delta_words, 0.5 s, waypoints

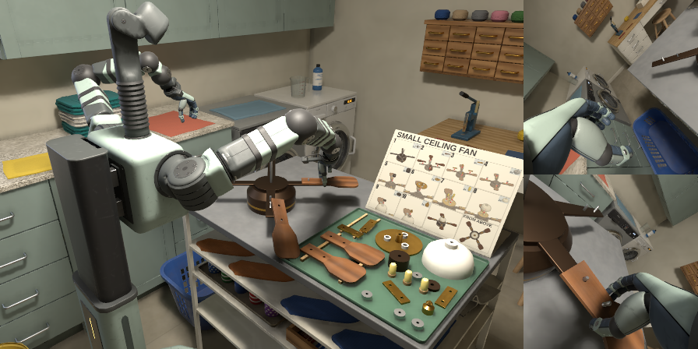R 216 613 1276, 7 100 -1, 2 1 100, 40, tips 13 12 105, 20 65 105, 5 65 106, -8 36 47. L -286 430 1461, 0 100 0, -59 0 -80, 48, tips 13 -9 104, 17 -70 106, 4 -70 105, -10 -71 103. Base. Camera 712, -1 42 91, 100 1 0

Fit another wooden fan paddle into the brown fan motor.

R right 0 tipaway 0 open 15t500492500i500509500m500509499r500499503 L right 0 open 1t500500500i501500499m500499501r500500500 B500500500
